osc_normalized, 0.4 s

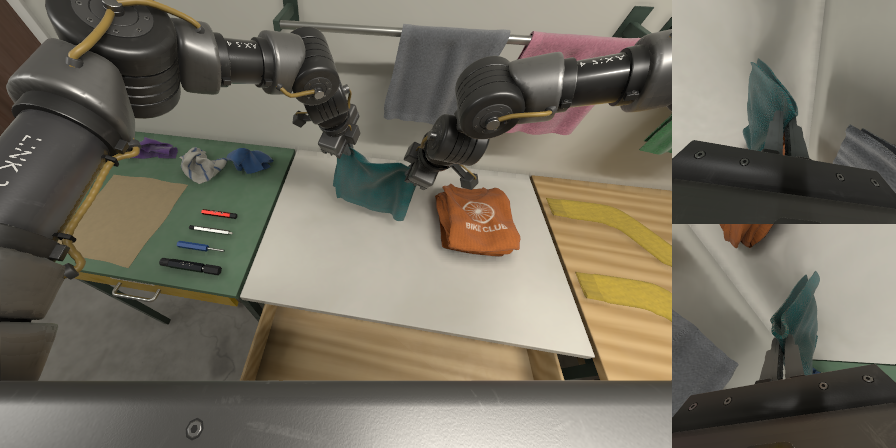R 598 -184 1113, 55 6 -83, -77 41 -48, 5. L 680 -31 1114, 42 -25 -87, 77 -41 48, 5. Base. Head 0 54. Camera 123 0 1556, 58 0 -81, 0 -100 0

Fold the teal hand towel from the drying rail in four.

[0.000, 0.000, 0.000, 0.000, 0.000, 0.000, 1.00, 0.005, -0.005, -0.006, 0.000, 0.000, 0.000, 1.00, 0.000, 0.000, 0.000, 0.000, 0.000]
